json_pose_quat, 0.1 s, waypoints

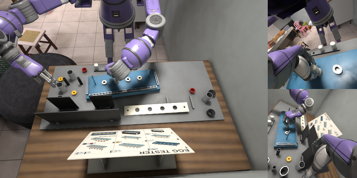R 593 -317 232, 0 0 -100, 53 85 0, 96, tips 15 -12 123, 23 106 124, 6 106 125, -10 40 66. L 511 -11 101, -1 -1 -100, 89 46 -1, 19, tips 14 -28 124, 23 -62 125, 6 -61 125, -10 -43 56. Base. Camera 989 58 797, -49 4 -87, 6 100 1
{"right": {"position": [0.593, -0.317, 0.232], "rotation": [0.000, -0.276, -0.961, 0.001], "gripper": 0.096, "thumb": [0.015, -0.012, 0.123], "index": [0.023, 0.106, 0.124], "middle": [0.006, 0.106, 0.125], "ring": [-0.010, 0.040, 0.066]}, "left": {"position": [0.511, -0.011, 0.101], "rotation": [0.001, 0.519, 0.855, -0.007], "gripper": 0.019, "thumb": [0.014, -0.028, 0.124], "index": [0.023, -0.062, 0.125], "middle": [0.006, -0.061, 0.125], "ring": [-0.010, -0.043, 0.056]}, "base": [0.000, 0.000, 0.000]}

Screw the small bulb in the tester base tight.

{"right": {"position": [0.593, -0.316, 0.234], "rotation": [-0.003, -0.278, -0.961, -0.002]}, "left": {"position": [0.510, -0.010, 0.102], "rotation": [0.001, 0.348, 0.937, 0.002], "gripper": 0.024, "thumb": [0.014, -0.027, 0.124], "index": [0.023, -0.067, 0.125], "middle": [0.006, -0.065, 0.125]}, "base": [0.000, 0.000, -0.001]}
